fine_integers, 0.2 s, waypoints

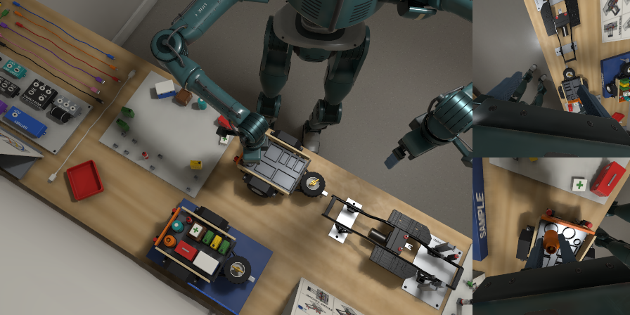R 468 -176 976, 0 0 -100, -99 -11 0, 28. L 516 187 1269, 0 0 -100, 57 -82 0, 110. Base. Camera 880 -163 2172, -32 -4 -95, -13 99 0
46787,-17622,97630,-23424,20908,-11,2850,51612,18682,126898,-29984,-9298,-89,11000,0,0,0

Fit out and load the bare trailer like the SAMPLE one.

46828,-17668,97048,-23430,20898,-7,133,51589,18680,126879,-29983,-9300,-85,11000,1,3,0
